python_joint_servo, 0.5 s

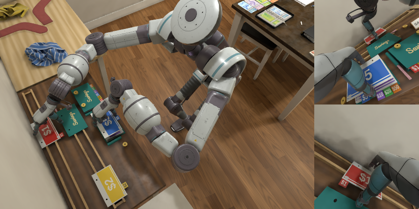R joints 106 40 -63 89 42 -70 46, 956 -206 53, 15 0 -99, 99 -2 15, 85, tips 21 -14 152, 21 128 153, 9 54 92. L joints 114 28 -76 119 46 -97 79, 689 -58 65, 1 0 -100, -100 6 -1, 68, tips 22 2 154, 22 -118 156, 9 -55 79. Torso joints 275. Camera 874 633 1218, -34 -43 -83, -80 60 1
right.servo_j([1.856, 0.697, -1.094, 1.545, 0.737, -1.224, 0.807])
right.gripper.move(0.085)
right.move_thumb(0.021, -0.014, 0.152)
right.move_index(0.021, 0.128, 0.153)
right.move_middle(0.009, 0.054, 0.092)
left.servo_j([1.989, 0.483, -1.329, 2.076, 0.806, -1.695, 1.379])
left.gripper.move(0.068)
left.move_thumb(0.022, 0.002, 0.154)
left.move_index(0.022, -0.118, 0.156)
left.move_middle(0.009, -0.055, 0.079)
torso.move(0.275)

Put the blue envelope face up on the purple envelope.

right.servo_j([1.855, 0.698, -1.095, 1.546, 0.736, -1.224, 0.808])
right.move_index(0.021, 0.130, 0.153)
left.servo_j([1.976, 0.475, -1.340, 2.078, 0.794, -1.695, 1.391])
left.gripper.move(0.053)
left.move_thumb(0.022, -0.011, 0.156)
left.move_index(0.022, -0.105, 0.158)
